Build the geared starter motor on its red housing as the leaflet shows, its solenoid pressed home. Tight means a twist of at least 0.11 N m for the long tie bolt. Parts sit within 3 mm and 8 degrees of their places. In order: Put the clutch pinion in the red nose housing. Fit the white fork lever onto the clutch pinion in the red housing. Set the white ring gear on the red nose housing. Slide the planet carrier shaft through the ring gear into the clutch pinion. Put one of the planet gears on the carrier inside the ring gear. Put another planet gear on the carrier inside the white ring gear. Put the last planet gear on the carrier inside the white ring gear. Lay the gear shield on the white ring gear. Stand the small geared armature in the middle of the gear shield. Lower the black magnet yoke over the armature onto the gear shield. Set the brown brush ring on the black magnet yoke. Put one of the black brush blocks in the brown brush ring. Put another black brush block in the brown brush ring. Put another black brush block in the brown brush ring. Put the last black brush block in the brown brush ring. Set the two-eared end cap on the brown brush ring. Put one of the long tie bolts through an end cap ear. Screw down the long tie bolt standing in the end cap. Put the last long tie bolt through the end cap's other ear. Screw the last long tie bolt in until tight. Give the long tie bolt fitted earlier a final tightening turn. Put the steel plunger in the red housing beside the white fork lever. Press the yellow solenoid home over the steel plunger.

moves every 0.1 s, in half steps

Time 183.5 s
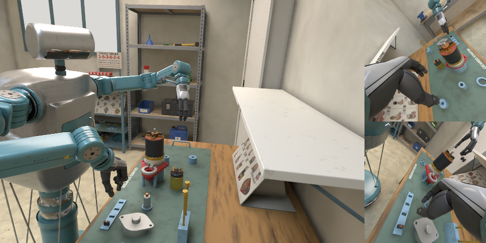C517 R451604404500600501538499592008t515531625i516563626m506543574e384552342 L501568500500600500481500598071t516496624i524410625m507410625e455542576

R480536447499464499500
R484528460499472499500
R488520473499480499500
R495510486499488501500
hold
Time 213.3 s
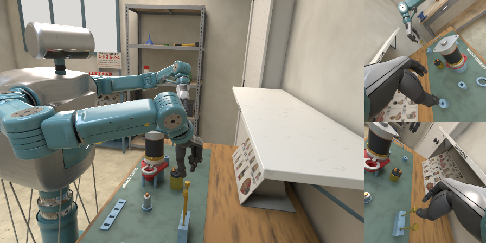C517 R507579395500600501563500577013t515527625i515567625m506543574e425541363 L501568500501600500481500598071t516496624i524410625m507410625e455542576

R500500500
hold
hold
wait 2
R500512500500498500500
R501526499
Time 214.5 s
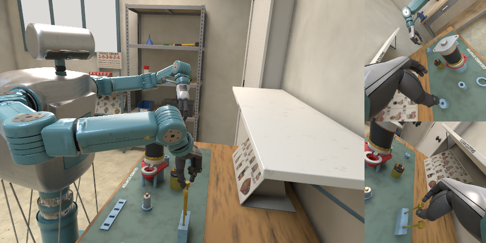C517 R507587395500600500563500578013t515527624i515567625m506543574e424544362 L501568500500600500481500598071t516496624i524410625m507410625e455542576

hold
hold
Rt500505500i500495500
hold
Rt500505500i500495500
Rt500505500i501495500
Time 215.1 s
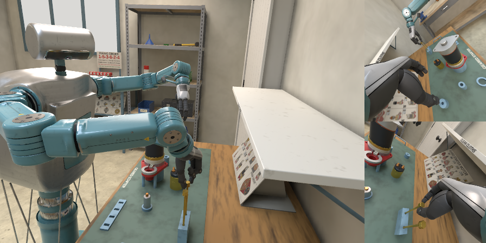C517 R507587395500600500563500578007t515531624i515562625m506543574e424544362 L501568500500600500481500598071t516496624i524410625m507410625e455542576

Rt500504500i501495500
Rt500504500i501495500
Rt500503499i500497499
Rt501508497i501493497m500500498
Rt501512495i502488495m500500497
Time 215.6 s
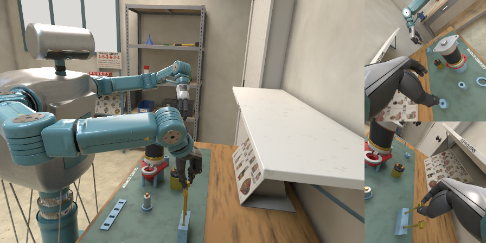C517 R507587395500600500563500578003t515534624i516559625m506544574e424544362 L501568500500600500481500598071t516496624i524410625m507410625e455542576

Rt501513496m500500497
Ri502488496m500500497
Rm500500497
Rm500500497
Rm500500497
hold
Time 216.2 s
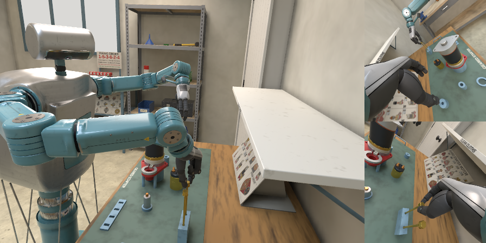C517 R507587395500600500563500578001t516535624i516559625m506544567e424544362 L501568500500600500481500598071t516496624i524410625m507410625e455542576

Rm500500497
hold
R500498500m500500497
R500484500
R500466500
R500452500m500501498
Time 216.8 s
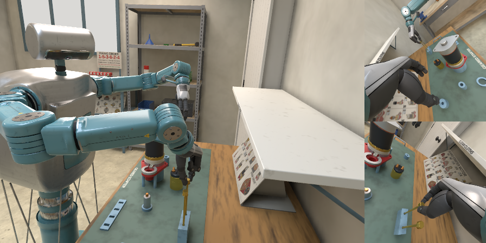C517 R507584395500600500563500578002t516535624i516559625m507544564e425543362 L501568500500600500481500598071t516496624i524410625m507410625e455542576

R500448500
R499446501
R499448504500498500500
R491450517500494500500
R481454535500488500500
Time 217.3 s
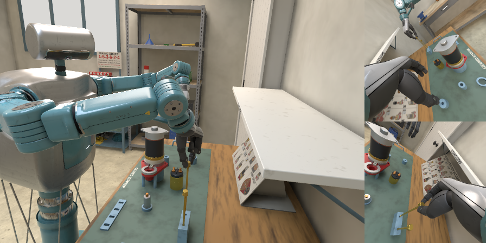C517 R506571396500600500561500579002t515535624i516559625m507545562e426538364 L501568500500600500481500598071t516496624i524410625m507410625e455542576

R468450556500482500500e497470503
R459448570500476500500
R454444576500474500500
R454446579499474501500
R455444577501474501500
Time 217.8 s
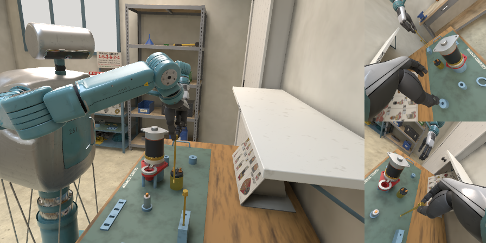C517 R496557414500600500544500590002t515535624i516559625m507545562e426531366 L501568500500600500481500598071t516496624i524410625m507410625e455542576

R456442579501474501500
R455442577501474501500
R454444579500472500500e515466530
R454446579500472500500
R454444579500474500500
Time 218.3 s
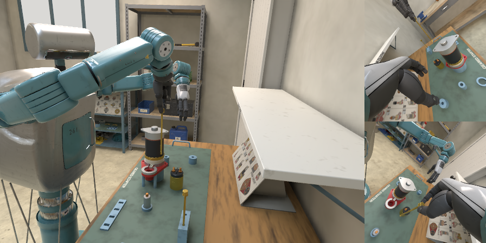C517 R484542434500600500521500598002t515535624i516559625m507545562e429523373 L501568500500600500481500598071t516496624i524410625m507410625e455542576

R455442577501474501500
R456444579501474501500
R454454581500472500500t502512496
R451466584500472500500e515470553
R452486583500472500500
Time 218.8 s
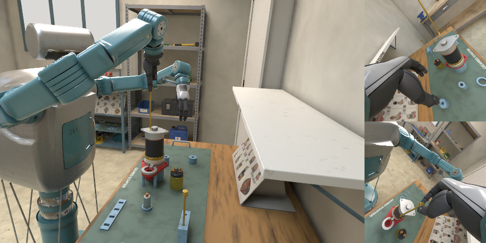C517 R472529456500600500497500600002t516535624i516559625m507545562e434515386 L501568500500600500481500598071t516496624i524410625m507410625e455542576

R457502576501474501500
R467514558501480501500
R478516538500488500500
R488510520500494500500
hold
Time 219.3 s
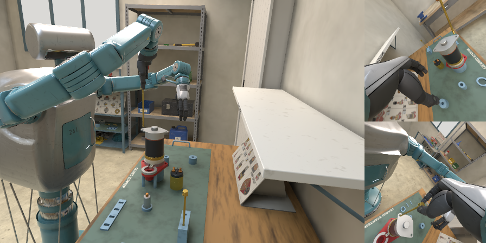C517 R464531469500600499481501598002t516535624i516559625m507545562e438515394 L501568500500600500481500598071t516496624i524410625m507410625e455542576

hold
hold
hold
hold
hold
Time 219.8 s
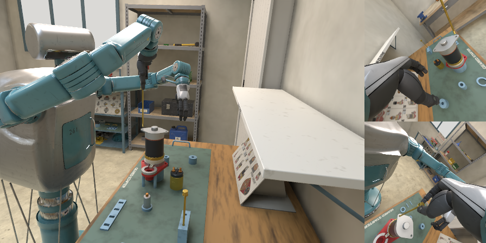C517 R464531469500600500481500598002t516535624i516559625m507545562e438516394 L501568500500600500481500598071t516496624i524410625m507410625e455542576

hold
hold
hold
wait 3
R499508499504500499500
R497514497506500497500
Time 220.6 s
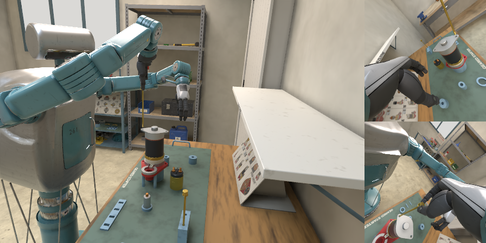C517 R464533469500600501481499598002t516535624i516559625m507545562e438516393 L501568501500600500481500598071t516496624i524410625m507410625e455542576

R499512496
hold
hold
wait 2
R499502499
R499506499
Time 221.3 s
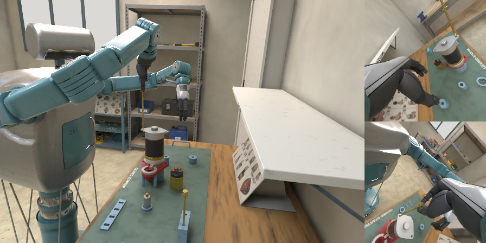C517 R464534469501600502481498598002t516535624i516559625m507545562e437518391 L501568500500600500481500598071t516496624i524410625m507410625e455542576

R501510499
R501512499
R500508500
hold
hold
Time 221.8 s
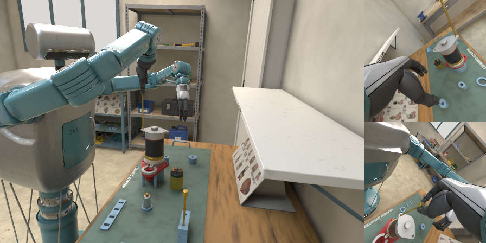C517 R464536468501600502481498598002t516535624i516559625m507545562e438519390 L501568500500600500481500598071t516496624i524410625m507410625e455542576

R500520500500496500500e501508496
R500540500500494500500e506516494
R501558501499492501500e506532489
R500566500500490500500e509534492
R503570500500490500500
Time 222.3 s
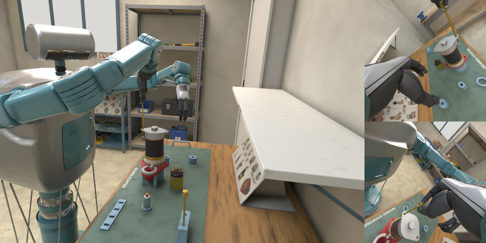C517 R464547469500600502475498597002t516535624i516559625m507545562e439525388 L501568500500600500481500598071t516496624i524410625m507410625e455542576

R500568500500488500500
R500572500500488500500
R500570500500490500500
R500560500500492500500
R500546500500492500500e501524496
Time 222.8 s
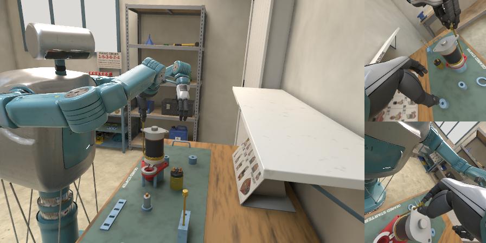C517 R464564469500600502466498594002t516535624i516559625m507545562e441535387 L501568500500600500481500598071t516496624i524410625m507410625e455542576

R500528500e500510497
hold
hold
hold
hold
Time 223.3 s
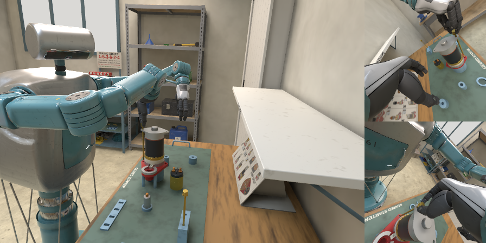C517 R464568469500600502464498593002t516535624i516559625m507545562e441537387 L501568500501600500481500598071t516496624i524410625m507410625e455542576

hold
hold
R501502501
R501506501501500501500
R501510501
R500508500
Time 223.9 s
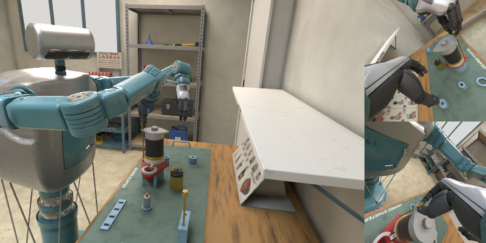C517 R464569469500600503464497593002t516535624i516559625m507545562e441538387 L501568500500600500481500598071t516496624i524410625m507410625e455542576

R500508500
R500508500
hold
hold
R500500497499548501500t503514496i502485495
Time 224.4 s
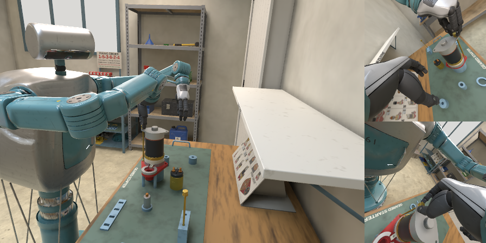C517 R464571469500600503464497593002t516535624i516559625m507545562e441538387 L501568500501600500481500598071t516496624i524410625m507410625e455542576

R500502497499594501500t503516494i502483493e461456437
R499500499500606500500e454430441
R499500499503598500500i503482493
R499500499503594500500
R499500499501592501500
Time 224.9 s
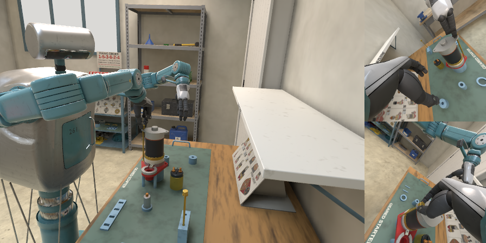C517 R464571469501600502547498588001t517536624i516559625m507545562e432523376 L501568500500600500481500598071t516496624i524410625m507410625e455542576

R497502500501592501500
R497502500500598500500e515472544
R497500500500608500500
R499500501501616501500
R499500501500622500500
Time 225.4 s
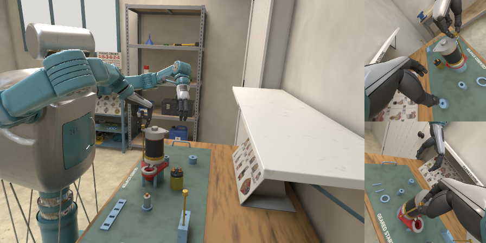C517 R464571468502600502599498516001t517536624i516559625m507545562e435513390 L501568500500600500481500598071t516496624i524410625m507410625e455542576

R499500501499624501500e511452626
R499502501499624501500
R499500501499626501500
R499500501499626501500
R499502501499602501500t501509497i502490497
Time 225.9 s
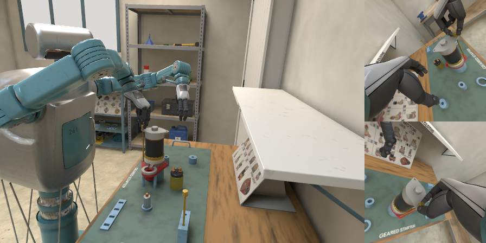C517 R463571469502600500558499418002t517535624i516558625m507545562e438508419 L501568500500600500481500598071t516496624i524410625m507410625e455542576

R499500501499554501500t500501500i500499500
R499500501500516500500t500499500i500501500
R499502501500502500500t500499500i499501500
Rt501498500i500502500
R500500500
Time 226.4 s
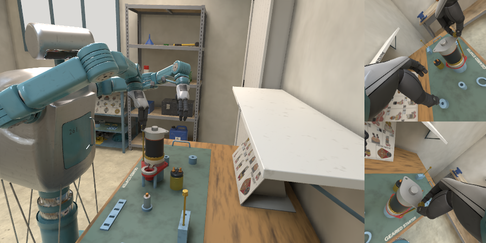C517 R463571469502600499536499407006t517532624i516561626m507545562e438510424 L501568500501600500481500598071t516496624i524410625m507410625e455542576

Rt500498500i500502500
Ri500501499
Rm500499503
Rt499499500i500501500m500499504
R501500499500478500500m500499508
R501498499500430503500t499499500m500501505
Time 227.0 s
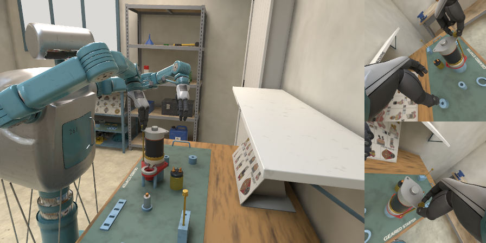C517 R463571469502600499547499412008t516531624i516564625m507543568e438509423 L501568501500600500481500598071t516496624i524410625m507410625e455542576

R501498499500392503500m500500503e490478423
R501498499501378501500m500500502
R501498499501378501500e489504391
R500500500500378500500m500500502
R500500500500378500500m500500502
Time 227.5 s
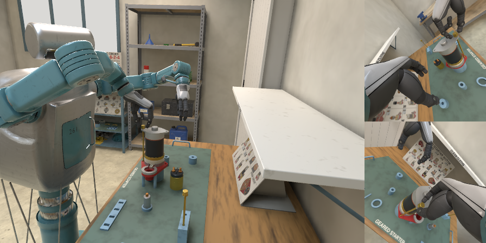C517 R464570469500600500600500501008t516530624i516563625m507544571e436509399 L501568500500600500481500598071t516496624i524410625m507410625e455542576

R500500500500380500500m500500502e482548389
R501500499500384500500m499500502
R503500500500394500500
R503500500501402501500m500500501
R501500501501406501500i499500500m500500501
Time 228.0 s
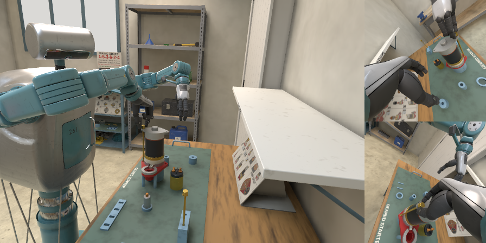C517 R464570469500600500555500584008t516530624i516563625m506543574e433523378 L501568500501600500481500598071t516496624i524410625m507410625e455542576

R501500501500406500500e525586503
R501500501500402500500t499502500i500497500e536604526
R500502500500394500500t500504500i501495500
R500502500500394500500t500504500
R499500501501428499500t500504500i500499500
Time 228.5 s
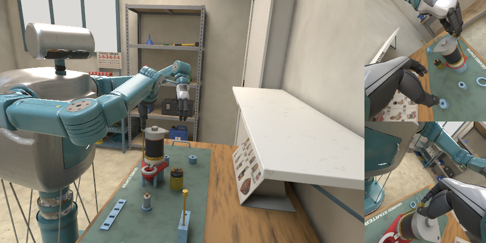C517 R464570469499600500470499595004t515533624i516560626m506543574e441542386 L501568500501600500481500598071t516496624i524410625m507410625e455542576

R500500500501478499500t500504499i501494498m500500499
R501500499499542499500t501511496i502488495m500500497
R501502499497590500500t502516494i503482493
R499500499500610500500m500500497
R499500499501608499500m500500497
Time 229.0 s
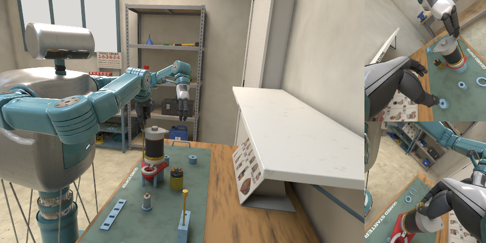C517 R464571469500600500525500597001t515535623i516558625m506544571e438539380 L501568500500600500481500598071t516496624i524410625m507410625e455542576

R499500499500604500500t502515495m500500497
R499500499500604500500m500500497
R499500499500606500500m500500497
R499500499501614499500
R500500500499622499500m500500497
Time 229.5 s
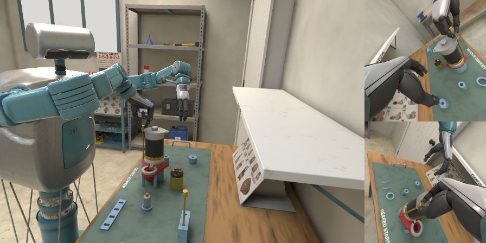C517 R464571469499600501594501534001t515535624i517558625m506544567e437526384 L501568500500600500481500598071t516496624i524410625m507410625e455542576

R500500500499624499500
R500500500499624499500m500500497e513440616
R497500500499624499500e487410621
R499500499499626499500e477418620
R499500499499626499500t503515495m500501499
